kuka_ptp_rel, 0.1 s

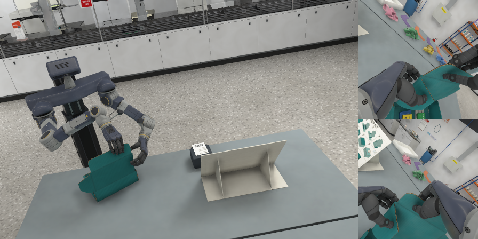R joints 3 95 -69 64 42 -82 54, 657 30 1077, 24 0 -97, 97 2 24, 0, tips 15 36 124, 21 48 125, 5 49 123, -12 48 121, -28 51 110. L joints 32 56 -47 75 78 -57 54, 643 65 999, -1 -95 -32, -96 -8 25, 51, tips 15 -10 124, 21 -76 126, 4 -76 125, -13 -77 122, -27 -80 109. Torso joints 504. Base. Camera 1915 -316 1932, -76 43 -50, 55 82 -14

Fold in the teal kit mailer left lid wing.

L: PTP_REL {A1 -0.13, A2 0.01, A3 -0.03, A4 0.05, A5 -0.14, A6 0.08, A7 0.20}
L: GRIP(46.1)
L: SET_index({index_x 0.0, index_y 4.1, index_z 0.0})
L: SET_middle({middle_x 0.0, middle_y 3.2, middle_z 0.0})
L: SET_ring({ring_x 0.0, ring_y 3.1, ring_z 0.0})
L: SET_little({little_x 0.1, little_y 2.6, little_z 0.0})
